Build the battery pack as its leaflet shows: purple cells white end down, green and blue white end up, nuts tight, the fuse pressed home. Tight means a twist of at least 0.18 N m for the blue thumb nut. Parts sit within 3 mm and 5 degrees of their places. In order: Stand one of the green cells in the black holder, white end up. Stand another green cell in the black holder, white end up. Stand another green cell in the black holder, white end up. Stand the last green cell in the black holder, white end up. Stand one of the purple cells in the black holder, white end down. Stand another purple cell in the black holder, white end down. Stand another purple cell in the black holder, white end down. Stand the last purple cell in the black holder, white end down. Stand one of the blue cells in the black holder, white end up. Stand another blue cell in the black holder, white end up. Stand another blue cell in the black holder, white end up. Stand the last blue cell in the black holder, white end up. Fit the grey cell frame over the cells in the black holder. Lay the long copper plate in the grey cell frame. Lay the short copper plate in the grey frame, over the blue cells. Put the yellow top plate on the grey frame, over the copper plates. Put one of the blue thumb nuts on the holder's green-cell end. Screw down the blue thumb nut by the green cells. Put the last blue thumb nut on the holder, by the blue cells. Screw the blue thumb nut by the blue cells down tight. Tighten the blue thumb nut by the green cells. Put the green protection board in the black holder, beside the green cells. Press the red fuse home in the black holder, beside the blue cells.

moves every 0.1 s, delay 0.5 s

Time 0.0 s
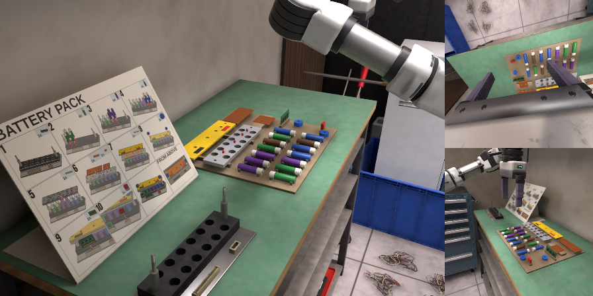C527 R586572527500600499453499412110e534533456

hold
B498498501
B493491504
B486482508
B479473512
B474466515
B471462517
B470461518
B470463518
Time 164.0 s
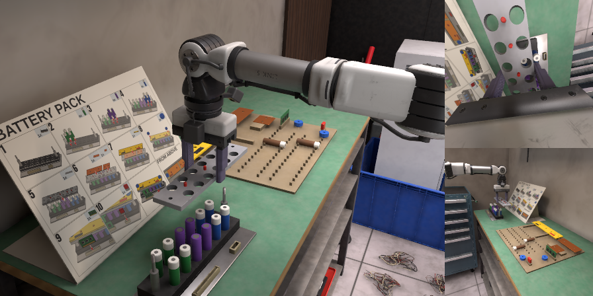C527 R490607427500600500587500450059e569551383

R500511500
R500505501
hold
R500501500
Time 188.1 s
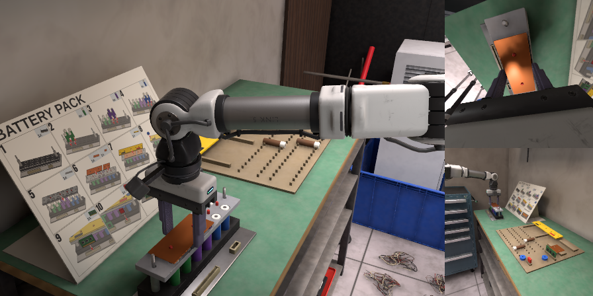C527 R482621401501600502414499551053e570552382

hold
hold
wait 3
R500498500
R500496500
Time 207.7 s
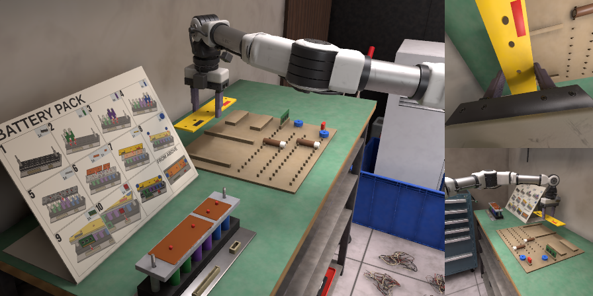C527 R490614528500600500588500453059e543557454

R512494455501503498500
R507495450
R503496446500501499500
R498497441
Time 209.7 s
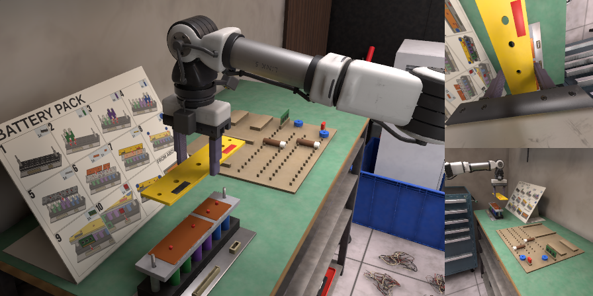C527 R488599419501600501586499449059e569552382

R500520500
R500511500
R500505500
hold
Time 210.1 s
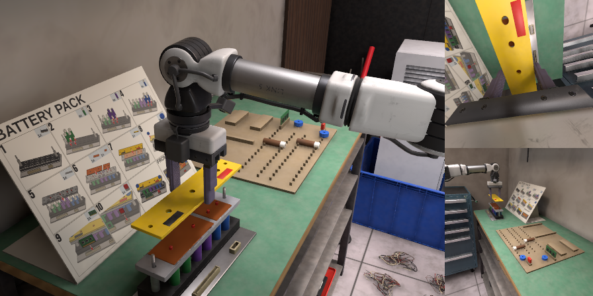C527 R486606408501600500586500449059e571556380

R500500500
R500500500
hold
hold
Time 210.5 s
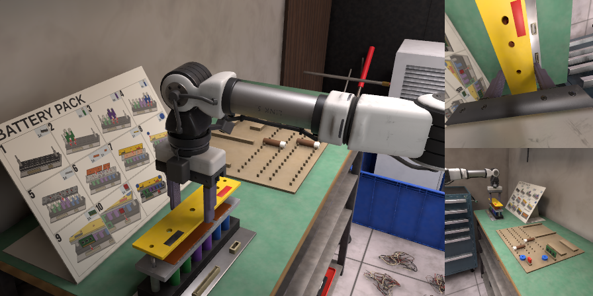C527 R486614408501600500586500449059e571560379

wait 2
R500501500
R500502500500499501500
R500503500
R500504500
R500505500
R500506500
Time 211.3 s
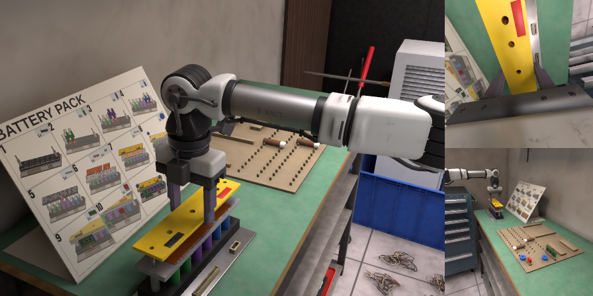C527 R486614408501600500586500449059e571560379

R500505500
R500505500
R500505500
R500504500
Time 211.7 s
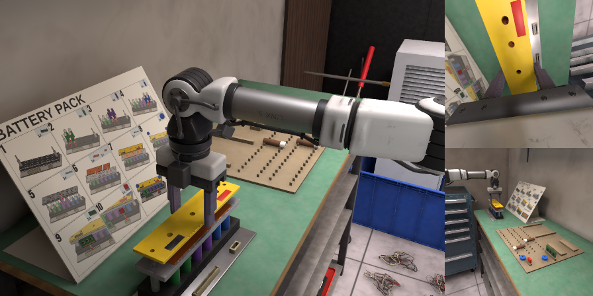C527 R486616408500600500586500450059e572561378

R500502500
R499501500
R500501499
hold
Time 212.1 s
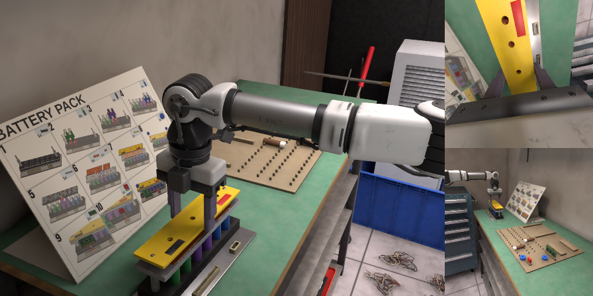C527 R486618408500600500586500450059e572562378

R501501500
R501501501
hold
R500501501
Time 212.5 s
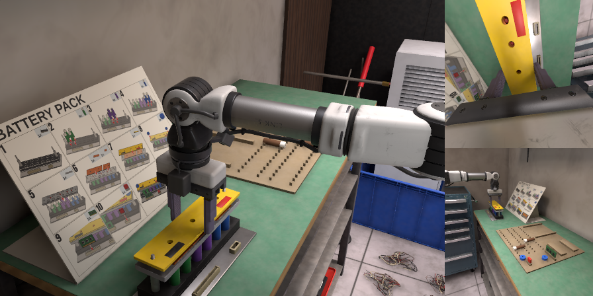C527 R486619408500600500586500450059e572562378

R499501501
hold
R499500499
R499501498
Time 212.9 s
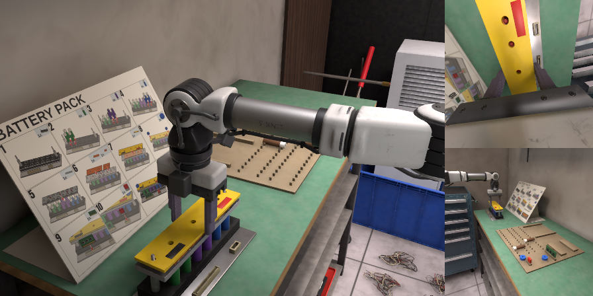C527 R486620408500600500586500450059e572563378

R500501499
R501501500
R501501500
R500502500
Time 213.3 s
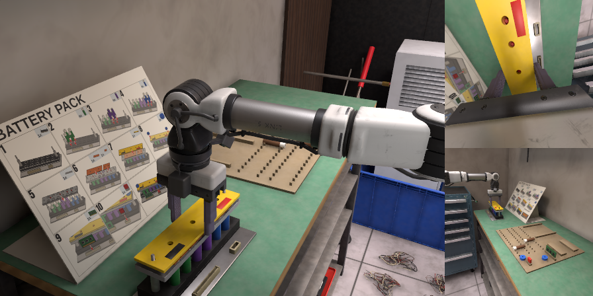C527 R486620408500600500586500450059e572563378

R500502500
hold
hold
R500501500500500501510
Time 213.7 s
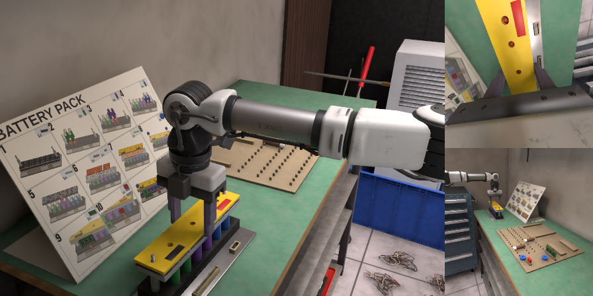C527 R486621408500600500586500450059e572563378

R500501500500500501509
hold
hold
hold
hold
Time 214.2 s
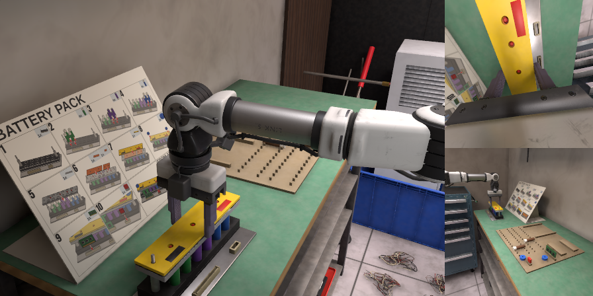C527 R486621408500600501586500450059e572563378

hold
hold
R500499500
R500497500
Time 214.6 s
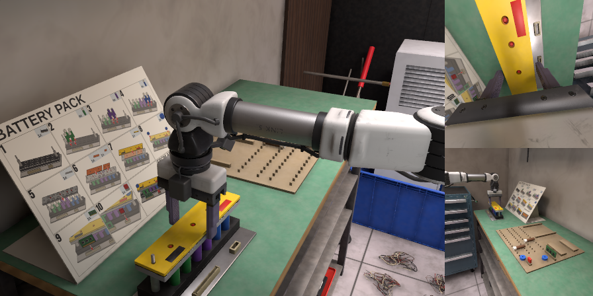C527 R486622408499600501586501450068e572564378

R500491501
R500486501
R501482502
R503481505500499500500
R509484513500497500500
R516489524500496499500
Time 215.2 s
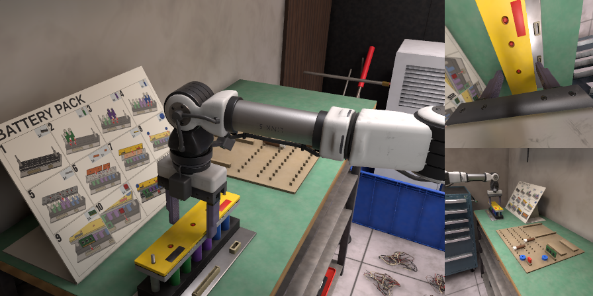C527 R486621408499600501586501450068e572563378

R524496537500494499500
R531501547500491500474
R537504555500490500500
R539505559500490499500e499499501
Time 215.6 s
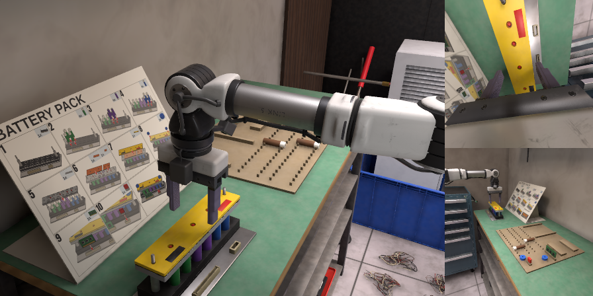C527 R487614409499600501587501451068e572560378

R540506561501489499500e494500505
R540506562501489499500e490501508
R541506561501489499500e486497513
R541506561501489499500e482496518
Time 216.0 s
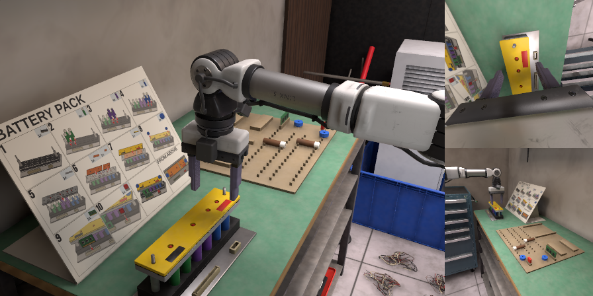C527 R498612425499600500592501460068e574557377

R541506561500489500500e479495522
R540506561500489500500
R540505561501489499500
R541505561501489499500
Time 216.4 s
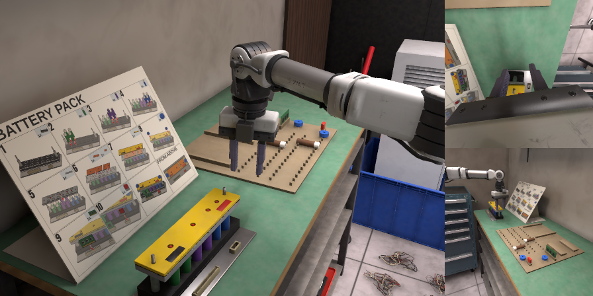C527 R515614450499600500597501474042e572557378

R542506561501489499500
R541506561501489499500
R541505561501489500500
R541505560500489500500
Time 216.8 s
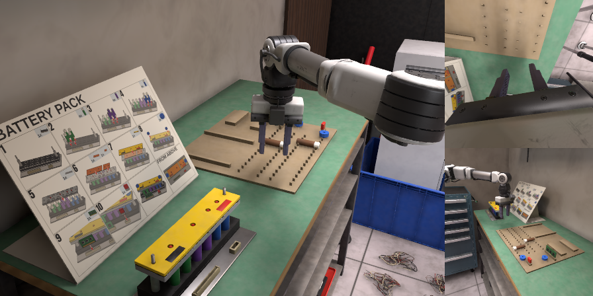C527 R532617474499600499599501490042e564554388

R541505560501489499500
R540505559501489499500e485502566
R537506554501490500500e490503563
R533507548500492500500
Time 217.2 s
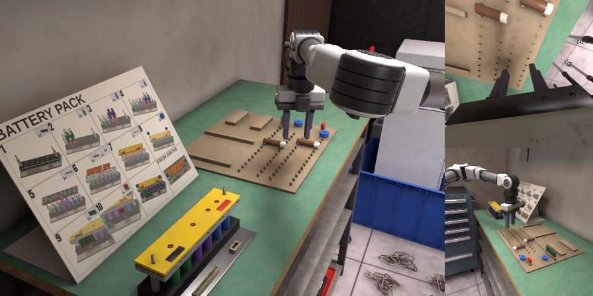C527 R549619499500600500600500506042e552552406

R525510537501494500500
R517514525501495499500
R508516513
R503516505500499500500
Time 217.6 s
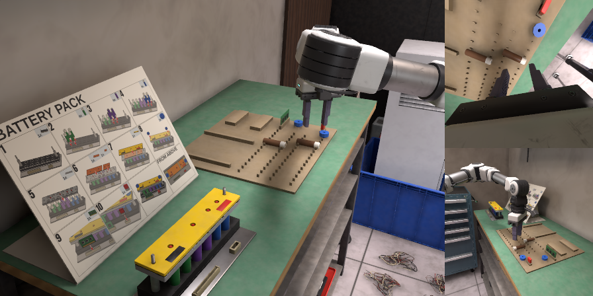C527 R566621523500600500598500521042e544551432

R500511501
R500505500
R500502500
hold
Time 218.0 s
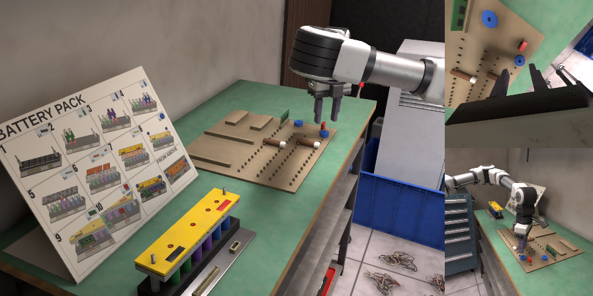C527 R575626537501600500596499529042e543552452

hold
hold
hold
R499501499
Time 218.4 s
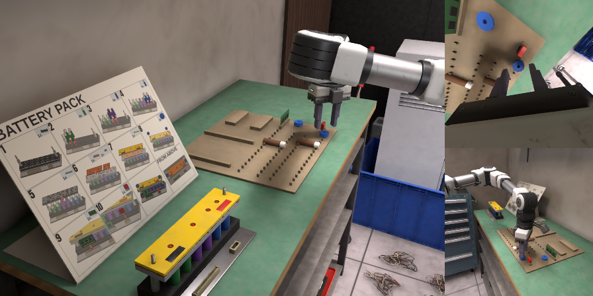C527 R576630537500600500596500530042e543555454

R499503499
R500508500
R500512500
R500514500
R499514499
R500510500
R500505500
